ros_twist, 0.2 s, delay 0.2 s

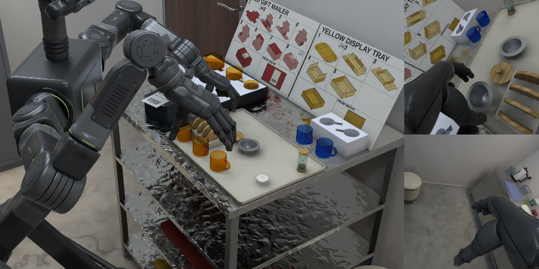R 428 -357 415, 0 0 -100, 100 0 0, 96, tips 15 -12 123, 21 106 124, 4 106 125, -13 107 122, -28 104 102. L 404 352 87, 6 0 -100, -100 -6 -6, 76, tips 15 -1 124, 24 -92 125, 6 -92 125, -10 -40 66, -21 -39 59. Base. Camera 550 -1325 1036, -10 84 -53, 99 12 0

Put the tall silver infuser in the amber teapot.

right_twist: {linear: {x: -0.002, y: 0.001, z: 0.001}, angular: {x: 0.00, y: 0.00, z: 0.00}}
right_gripper: {position: 0.096}
right_thumb: {thumb_x: 0.000, thumb_y: 0.000, thumb_z: 0.000}
right_index: {index_x: 0.000, index_y: 0.000, index_z: 0.000}
right_middle: {middle_x: 0.000, middle_y: 0.000, middle_z: 0.000}
right_ring: {ring_x: 0.000, ring_y: 0.000, ring_z: 0.000}
right_little: {little_x: 0.000, little_y: 0.000, little_z: 0.000}
left_twist: {linear: {x: 0.001, y: -0.004, z: -0.038}, angular: {x: 0.00, y: 0.00, z: 0.00}}
left_gripper: {position: 0.077}
left_thumb: {thumb_x: 0.000, thumb_y: 0.000, thumb_z: 0.000}
left_index: {index_x: 0.000, index_y: 0.000, index_z: 0.000}
left_middle: {middle_x: 0.000, middle_y: 0.000, middle_z: 0.000}
left_ring: {ring_x: 0.000, ring_y: 0.000, ring_z: 0.000}
left_little: {little_x: 0.000, little_y: 0.000, little_z: 0.000}
cmd_vel: {linear: {x: 0.000, y: 0.000}, angular: {z: 0.00}}
